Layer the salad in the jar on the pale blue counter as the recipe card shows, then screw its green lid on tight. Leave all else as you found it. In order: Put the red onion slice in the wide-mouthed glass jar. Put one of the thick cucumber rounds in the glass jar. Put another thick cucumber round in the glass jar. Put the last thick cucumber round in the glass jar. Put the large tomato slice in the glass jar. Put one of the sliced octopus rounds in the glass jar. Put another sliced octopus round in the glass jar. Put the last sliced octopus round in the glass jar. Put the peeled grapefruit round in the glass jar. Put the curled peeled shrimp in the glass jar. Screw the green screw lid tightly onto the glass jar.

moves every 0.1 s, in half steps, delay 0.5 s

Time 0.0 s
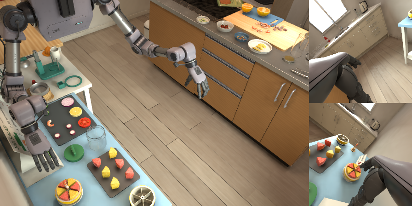C545 R402741406500600500565500424096t515488623i526605624m505606625r484606622l460602603e342725483 L565743519500600500435500576096t515512623i526395624m505394625r484394622l460398603e489717585

hold
B500502499
B501507495
B503513490
B504520486
B505526481
B506532476
B507539472
B509544469
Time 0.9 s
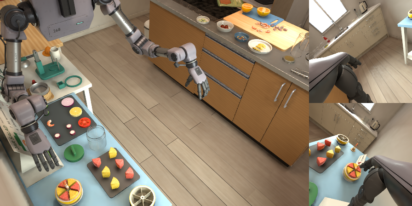C545 R402741407500600500564500423096t515488623i526605624m505606625r484606622l460602603e343725485 L567743518500600500436500577096t515512623i526395624m505394625r484394622l460398603e492717585

B510549465
B511553461
B512556459
B513560456
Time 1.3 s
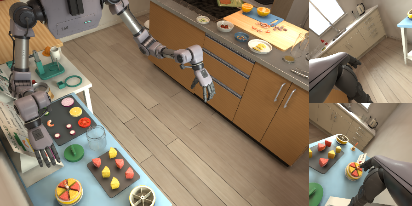C545 R403741412500600500559500419096t515488623i526605624m505606625r484606622l460602603e347725492 L574743513500600500441500581096t515512623i526395624m505394625r484394622l460398603e501717585

B513563454
B514566451
B515567451
B515569450
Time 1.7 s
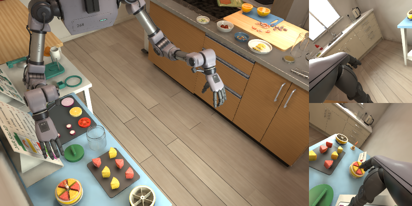C545 R406741422500600500550500413096t515488623i526605624m505606625r484606622l460602603e359725507 L588743503500600500450500587096t515512623i526395624m505394625r484394622l460398603e522717583

B516570449
B516571448
B515569450
B515568450
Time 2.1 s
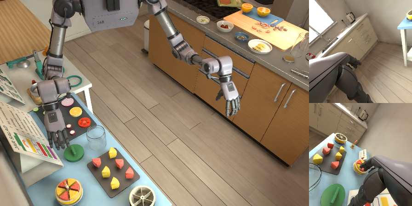C545 R412741434500600500537500407096t515488623i526605624m505606625r484606622l460602603e377725524 L603743488500600500464500593096t515512623i526395624m505394625r484394622l460398603e549717577

B515567450
B514564453
B513562455
B512558458
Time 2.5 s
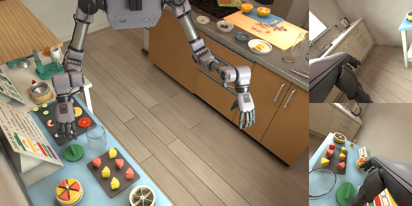C545 R420741445500600500522500402096t515488623i526605624m505606625r484606622l460602603e399725540 L617743469500600500478500598096t515512623i526395624m505394625r484394622l460398603e577717565

B511554460
B510549464
B509544468
B508540471
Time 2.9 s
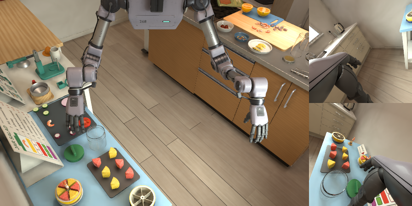C545 R430741456500600500505500400096t515488623i526605624m505606625r484606622l460602603e428725555 L628743447500600500495500600096t515512623i526395624m505394625r484394622l460398603e608717546

B506534475
B505527480
B504521484
B503515489
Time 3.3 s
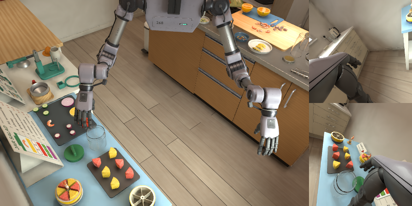C545 R436741462500600500495500400096t515488623i526605624m505606625r484606622l460602603e443725560 L633743433500600500505500600096t515512623i526395624m505394625r484394622l460398603e621717535

B501509494
hold
hold
hold
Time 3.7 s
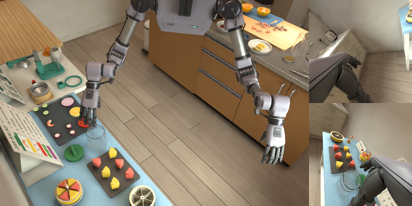C545 R442741466500600500488500401096t515488623i526605624m505606625r484606622l460602603e458725563 L636743422500600500513500599096t515512623i526395624m505394625r484394622l460398603e633717523

hold
hold
hold
Rm500496500
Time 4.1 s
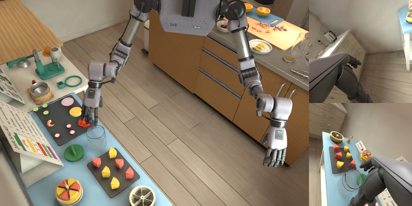C545 R443741467500600500487500401096t515488623i526605624m505606625r484606622l460602603e460725564 L636743421500600500514500599096t515512623i526395624m505394625r484394622l460398603e635717522

Rm500476497r501484501l501495502
Rm500449480r504456492l506472506
Ri500499500m500445456r505438465l512443490
Rm500465456r503452448l511442461
Rm500487473r501478457l506467454
Ri500501500l501493469
Rm500499495r500499493l499501488
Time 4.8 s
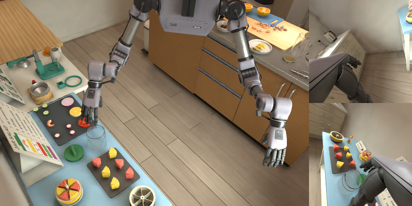C545 R443741467500600500487500401095t515488623i526605624m505591624r485597623l461598605e460725564 L636743421500600500514500599096t515512623i526395624m505394625r484394622l460398603e635717522

Rt500501500i499496501r500501496l500500495
R488508511500496500500t500504501i499492501r500501497
R474520525500490500500t500507501
R455534544500484500500t500508501i500495500
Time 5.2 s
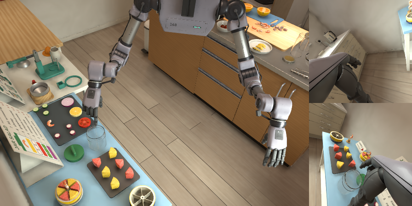C545 R443741467500600500487500401072t515488623i526604625m505545579r489540575l473536573e460725564 L636743421500600500514500599096t515512623i526395624m505394625r484394622l460398603e635717522

R440544556500478500500t500509502i500494501m500500499r500500499
R433546563500474500500t500501500i500499500m500499500
R430544565500472498500t500502500i500498500m500499500
R428540569500470498500t500508501i499492501m500500498r500500499l500500499
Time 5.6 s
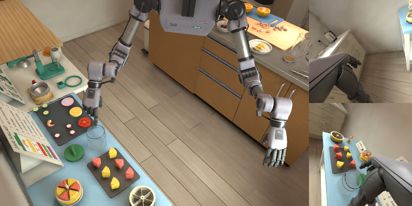C545 R441742468500600500489500401066t515490624i525599626m505544575r489540567l473538560e455724568 L636743421500600500514500599096t515512623i526395624m505394625r484394622l460398603e635717522

R426534568498468498500t500499500i500501500m500501500r500500501l500499500
R426532568498468498500t500498500i500502500r500500501l500499500
R426532568500468500500t500496499m500500501l500500501
R424532568500468500500
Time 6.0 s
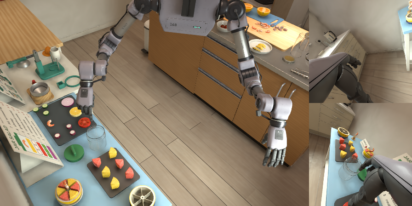C545 R428752481499600501506501400056t515498625i525594626m505543574r489540566l473538560e434709587 L636743421500600500514500599096t515512623i526395624m505394625r484394622l460398603e635717522

R426530566500468500500
R426530566500468500500
R428530567500468500500
R430530567502468498500
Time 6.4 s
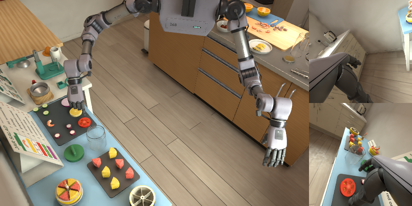C545 R412759496500600500530500405055t515498625i525594626m505544574r489540566l473537559e419686595 L636743421500600500514500599096t515512623i526395624m505394625r484394622l460398603e635717522

R430530565502468500500
R444526553500474500500
R460520541502480500500
R479512523502488500500
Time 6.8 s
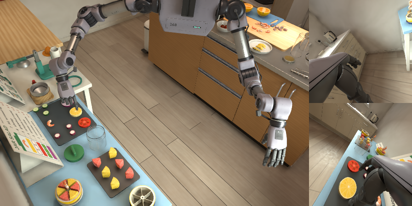C545 R395766511499600500552500414056t515498625i525594626m505544574r489540566l473538560e417682592 L636743421500600500514500599096t515512623i526395624m505394625r484394622l460398603e635717522

R493506507
hold
hold
R512516500
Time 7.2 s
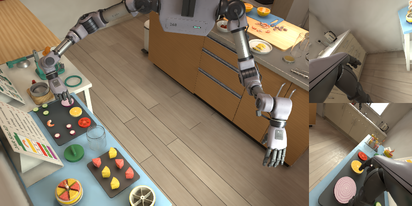C545 R383771522500600499567499426056t515498624i525594626m505544574r489540566l473538560e419688586 L636743421500600500514500599096t515512623i526395624m505394625r484394622l460398603e635717522

R524532501
R520538503
R508534501
R502520498
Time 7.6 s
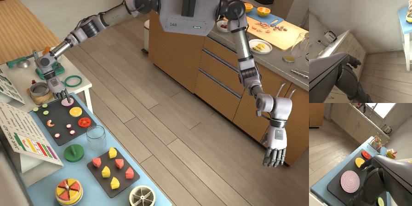C545 R380773525500600499571499430056t515498624i525594626m505544574r489540566l473538560e420690582 L636743421500600500514500599096t515512623i526395624m505394625r484394622l460398603e635717522

hold
R500500502
hold
R500500500
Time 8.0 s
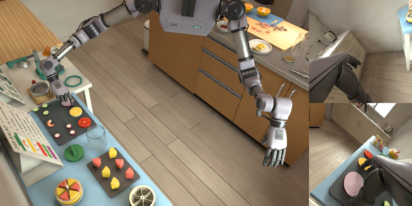C545 R384780526500600500571499430056t515498624i525594626m505544574r489540566l473538560e422695581 L636743421500600500514500599096t515512623i526395624m505394625r484394622l460398603e635717522

Rt500501500
Rt500505500i500497500
hold
Rt500504500i500497500
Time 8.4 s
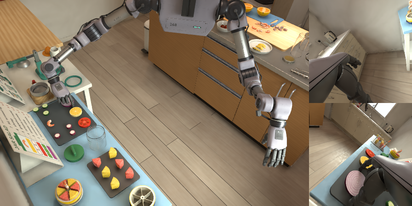C545 R384781526500600500571500430056t515498624i525594626m505544574r489540566l473538560e423695580 L636743421500600500514500599096t515512623i526395624m505394625r484394622l460398603e635717522

Rt500504500i500497500
Rt500504500i500497500
Rt500504500i500497500
Rt500504500i500497500
Rt500502500i500499500r500500499l500500499
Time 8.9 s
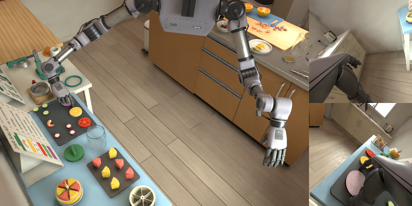C545 R384781526500600500571500430050t515502625i525592626m505544574r489540566l473538560e423695580 L636743421500600500514500599096t515512623i526395624m505394625r484394622l460398603e635717522

Rt500506500i500494500m500500498r500500498l500500498
Rt500511500i499490500m500500497r500500497l500500497
Ri499489500m500500497r500500497
R500496500t501512500i499489500m500500497r500500497l500500497
R500478500i499489500m500500497r500500497
R503456494t502511500m500500497r500500497l500500498
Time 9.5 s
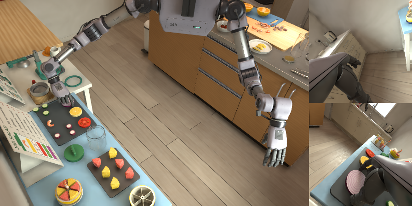C545 R384781526500600500571500430046t515506624i524589626m505544574r489540566l473538560e423695580 L636743421500600500514500599096t515512623i526395624m505394625r484394622l460398603e635717522

R518444474i499489500m500500497r500500497l500500498
R537444453
R552454434500502500500m500500497r500501497l500501498
R559462425
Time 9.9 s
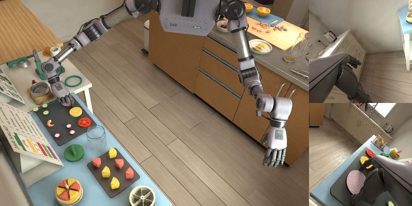C545 R384780526500600500571500430043t514508625i524587626m505544570r489540562l473538556e422694582 L636743421500600500514500599096t515512623i526395624m505394625r484394622l460398603e635717522

R561464422m500500497l500501498
R557466423498502498500m500501498r500501499
R559464421
R559464421500502500500m500501499r500501499l500501499
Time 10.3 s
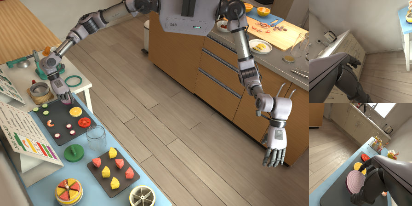C545 R388770520500600500571500430042t514508625i524587626m505544567r489540559l473538554e418687588 L636743421500600500514500599096t515512623i526395624m505394625r484394622l460398603e635717522

R560466419
R560466419498502500500
R559470421498504500500
R557474423
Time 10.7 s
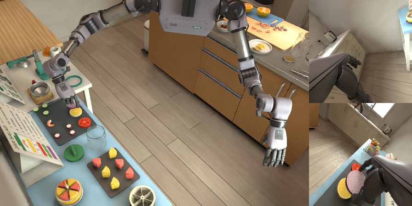C545 R401762504500600500570500429042t514508625i524587626m505544564r488542557l473539552e419690586 L636743421500600500514500599096t515512623i526395624m505394625r484394622l460398603e635717522

R561482422
R562490418500502500500
R560498419
R557502423
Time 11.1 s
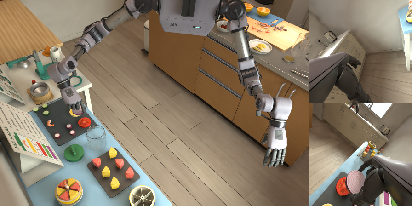C545 R414754486500600500569500428043t514508625i524587626m505545563r488542556l472540551e426700576 L636743421500600500514500599096t515512623i526395624m505394625r484394622l460398603e635717522

R549502438
R534502456500502502500
R515502480
R505500495
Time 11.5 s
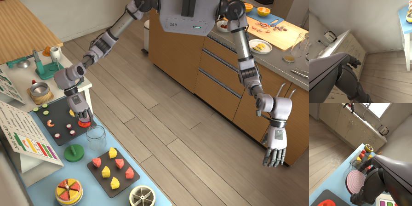C545 R428750468501600500568500426043t514508625i524587626m505545563r488543556l472540551e438710559 L636743421500600500514500599096t515512623i526395624m505394625r484394622l460398603e635717522

R500500500
R500500500t503511500l500501500
R500502500
R502512502
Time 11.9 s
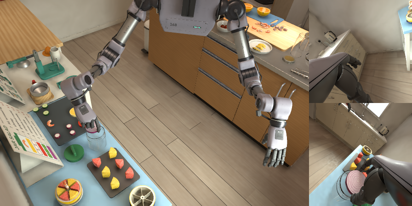C545 R438751455500600500567500426043t514508625i524587626m505545563r488543556l472540551e451713544 L636743421500600500514500599096t515512623i526395624m505394625r484394622l460398603e635717522

R504522503
R504524503
R502520500
R500512500
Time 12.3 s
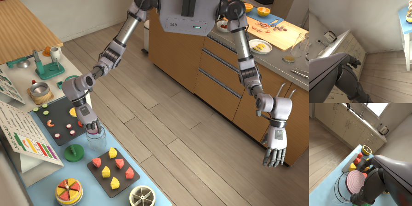C545 R439751454500600500567500426043t515508625i524587626m505545563r488543556l472540551e452713543 L636743421500600500514500599096t515512623i526395624m505394625r484394622l460398603e635717522

R500504500
Rt500511499
hold
Rt500508500i499492500
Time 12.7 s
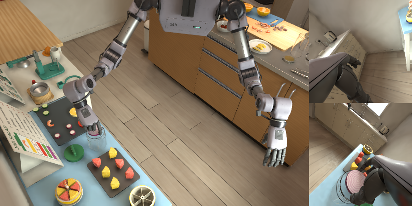C545 R439755454500600500567500426043t516508625i524587626m505545563r488543556l472541551e453714544 L636743421500600500514500599096t515512623i526395624m505394625r484394622l460398603e635717522

Rt501502500i500497500
Rt501499500i500501500
hold
Rt501499500i500501500
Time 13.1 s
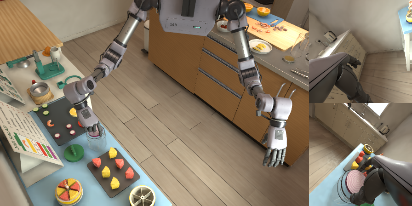C545 R439756454500600500567500426043t516508625i524587626m505545563r488543556l472541551e453715544 L636743421500600500514500599096t515512623i526395624m505394625r484394622l460398603e635717522

hold
Rt500497500i500503500
Rt500496500i500504500
Rt499495500i500503500m500499504r500499504l500499503
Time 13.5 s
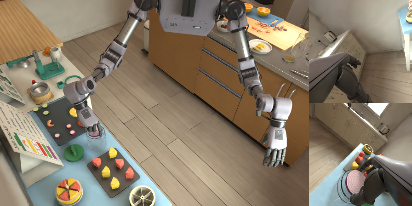C545 R439756454500600500567500426044t515507624i524588626m505545563r488543556l472541551e453715544 L636743421500600500514500599096t515512623i526395624m505394625r484394622l460398603e635717522

Rm500499506r500498506l501498505
Rm500500506r500497507l501498506
Rt500498500i500501500m500500506r500499505l500498505
Rm500500505r500500504
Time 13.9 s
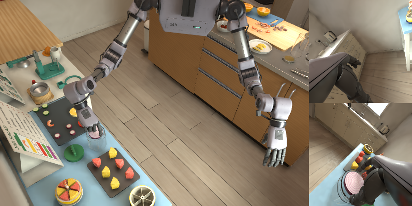C545 R439756454500600500567500426047t516505624i524590626m505545563r488543556l472541551e453715544 L636743421500600500514500599096t515512623i526395624m505394625r484394622l460398603e635717522

Rm500499504l500500502
Rr500500502l500500501
R500496500t500501500m500500501l500500501
R494480503500502500500t500505500i500496500m500500501
